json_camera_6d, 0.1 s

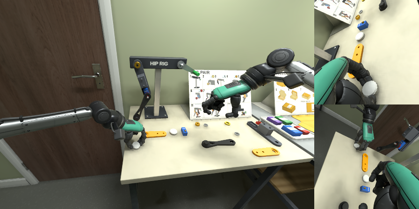R 219 44 414, -4 87 49, -97 -14 17, 30, tips 16 16 107, 16 78 107, 6 43 74, -10 40 66, -21 39 60. L -91 170 489, -4 87 48, -79 26 -55, 25, tips 15 -26 124, 24 -67 125, 6 -66 125, -10 -42 56, -22 -41 51. Base. Camera 405, 4 -87 -48
{"right": {"position": [0.219, 0.044, 0.414], "rotation": [-0.221, 0.474, -0.852, -0.974, -0.145, 0.172], "gripper": 0.030, "thumb": [0.016, 0.016, 0.107], "index": [0.016, 0.078, 0.107], "middle": [0.006, 0.043, 0.074], "ring": [-0.010, 0.040, 0.066], "little": [-0.021, 0.039, 0.060]}, "left": {"position": [-0.091, 0.170, 0.489], "rotation": [0.608, 0.409, -0.681, -0.793, 0.265, -0.549], "gripper": 0.025, "thumb": [0.015, -0.026, 0.124], "index": [0.024, -0.067, 0.125], "middle": [0.006, -0.066, 0.125], "ring": [-0.010, -0.042, 0.056], "little": [-0.022, -0.041, 0.051]}, "base": [0.000, 0.000, 0.000]}

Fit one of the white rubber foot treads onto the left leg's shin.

{"right": {"position": [0.219, 0.044, 0.414], "rotation": [-0.221, 0.474, -0.852, -0.974, -0.145, 0.172], "gripper": 0.030, "thumb": [0.016, 0.016, 0.107], "index": [0.016, 0.078, 0.107], "middle": [0.006, 0.043, 0.074], "ring": [-0.010, 0.040, 0.066], "little": [-0.021, 0.039, 0.060]}, "left": {"position": [-0.092, 0.163, 0.491], "rotation": [0.601, 0.417, -0.682, -0.798, 0.265, -0.541], "gripper": 0.010, "thumb": [0.016, -0.045, 0.118], "index": [0.023, -0.057, 0.122], "middle": [0.006, -0.057, 0.121], "ring": [-0.010, -0.044, 0.055], "little": [-0.021, -0.041, 0.051]}, "base": [0.000, 0.000, 0.000]}
